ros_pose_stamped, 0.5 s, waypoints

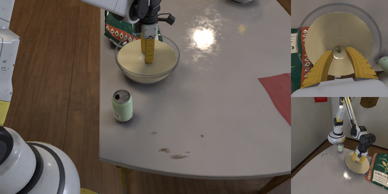R 450 -428 85, 0 0 -100, -100 -8 0, 45. Camera -253 -327 706, 62 -9 -78, -12 -99 2
pose: {position: {x: 0.4497, y: -0.4282, z: 0.0853}, orientation: {x: 0.736, y: -0.677, z: 0.001, w: 0.000}}
gripper: {position: 0.0446}

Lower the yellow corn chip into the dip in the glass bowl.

pose: {position: {x: 0.4502, y: -0.4288, z: 0.1384}, orientation: {x: 0.736, y: -0.677, z: 0.001, w: 0.000}}
gripper: {position: 0.0545}
